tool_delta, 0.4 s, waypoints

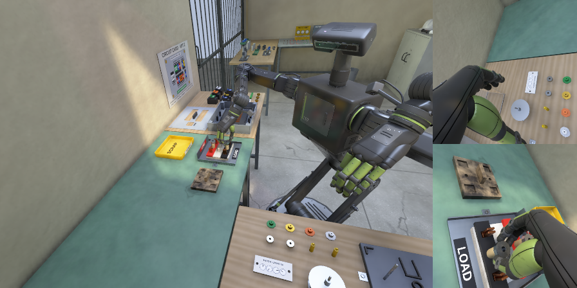R 5 607 874, 0 100 0, -87 0 -50, 22, tips 16 30 124, 24 66 125, 6 67 125, -10 42 56, -22 42 51. L 298 366 345, 0 100 0, 93 0 36, 96, tips 15 12 123, 21 -106 124, 4 -106 125, -13 -107 122, -28 -104 102. Base. Camera 1537, -5 58 81, 100 8 0

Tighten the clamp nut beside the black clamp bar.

R501502500500500593485t500513496i498492498m500490496r499501499l501499500 L500500499 B500500500
